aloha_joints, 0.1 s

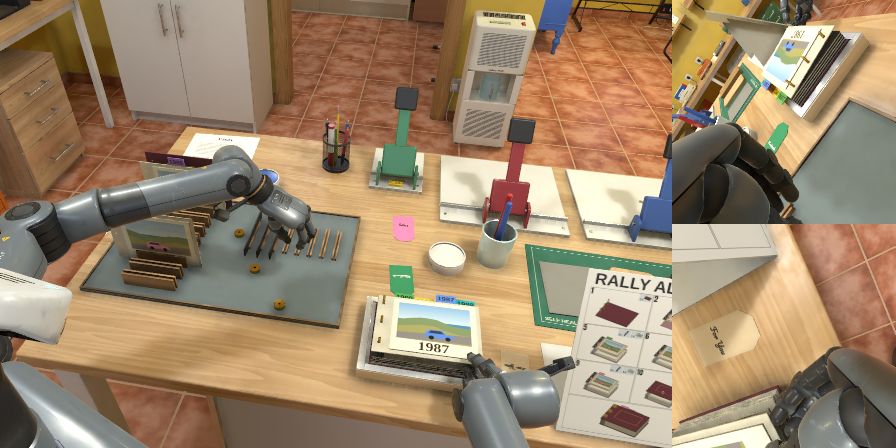R joints 22 87 -33 118 83 -45 168, 600 -295 86, 68 66 -31, -14 -30 -94, 13, tips 17 33 123, 25 63 125, 6 61 124, -13 41 64. L joints 64 57 -55 88 95 -56 -43, 682 146 112, 25 4 -97, -24 97 -2, 13, tips 16 -32 124, 25 -61 125, 6 -61 125, -13 -40 67. Torso joints 554. Base. Camera 12 -329 870, 66 37 -65, 50 -86 3
[1.117, 0.989, -0.959, 1.533, 1.661, -0.979, -0.749, 0.13, 0.016, -0.032, 0.124, 0.025, -0.061, 0.125, 0.006, -0.061, 0.125, -0.013, -0.040, 0.067, 0.386, 1.514, -0.573, 2.058, 1.449, -0.787, 2.930, 0.13, 0.017, 0.033, 0.123, 0.025, 0.063, 0.125, 0.006, 0.061, 0.124, -0.013, 0.041, 0.064, 0.554, 0.000, 0.000, 0.000]

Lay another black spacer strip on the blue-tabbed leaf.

[1.050, 1.044, -0.927, 1.502, 1.711, -0.953, -0.798, 0.14, 0.017, -0.032, 0.124, 0.024, -0.061, 0.125, 0.006, -0.061, 0.125, -0.013, -0.040, 0.067, 0.351, 1.562, -0.554, 2.088, 1.479, -0.764, 2.927, 0.13, 0.017, 0.032, 0.123, 0.024, 0.062, 0.125, 0.006, 0.061, 0.124, -0.013, 0.041, 0.066, 0.554, 0.000, 0.000, 0.000]
